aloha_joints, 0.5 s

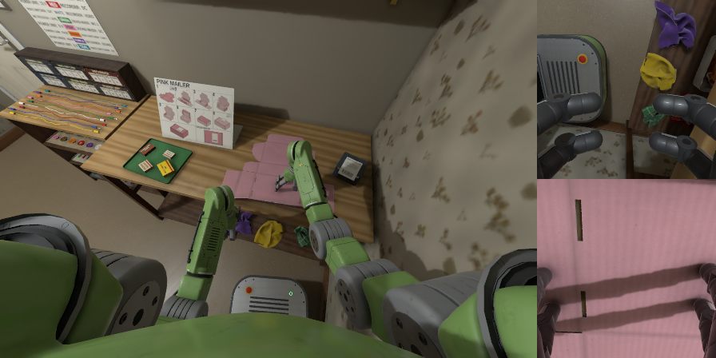R joints -15 17 21 59 139 120 64, 553 -74 15, 1 0 -100, 1 100 0, 126, tips 18 -74 146, 18 73 147, -18 74 147, -18 -74 147. L joints -5 -36 44 93 135 127 -40, 347 172 11, 0 0 -100, 100 -1 0, 40, tips 18 28 131, 18 -28 130, -18 -28 131, -18 28 130. Torso joints 748. Base. Camera 99 5 781, 54 4 -84, 7 -100 0
[-0.093, -0.624, 0.774, 1.622, 2.358, 2.215, -0.703, 0.31, 0.018, 0.028, 0.131, 0.018, -0.028, 0.130, -0.018, -0.028, 0.131, -0.018, 0.028, 0.130, -0.255, 0.294, 0.368, 1.037, 2.431, 2.088, 1.124, 1.00, 0.018, -0.074, 0.146, 0.018, 0.073, 0.147, -0.018, 0.074, 0.147, -0.018, -0.074, 0.147, 0.748, 0.000, 0.000, 0.000]

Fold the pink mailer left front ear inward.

[-0.095, -0.616, 0.756, 1.619, 2.373, 2.189, -0.684, 0.32, 0.018, 0.027, 0.131, 0.018, -0.028, 0.130, -0.018, -0.028, 0.131, -0.018, 0.028, 0.130, -0.254, 0.298, 0.350, 1.028, 2.448, 2.063, 1.138, 0.92, 0.018, -0.070, 0.148, 0.018, 0.072, 0.148, -0.018, 0.077, 0.146, -0.018, -0.071, 0.148, 0.747, 0.000, 0.000, 0.000]
